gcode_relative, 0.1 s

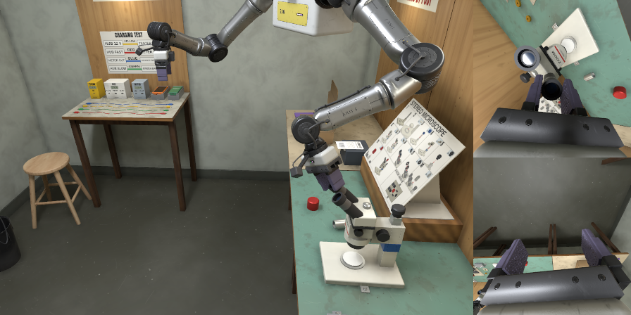R 542 -253 1204, 1 1 -100, -39 -92 -1, 94. L 285 559 1057, -28 46 -84, 8 -86 -50, 33. Base. Camera 836 1173 1587, -34 -80 -49, -91 41 -3

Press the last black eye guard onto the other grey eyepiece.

T2 G91 G1 X0.0 Y0.0 Z0.0 A0.0 B0.0 C0.0 S47.8
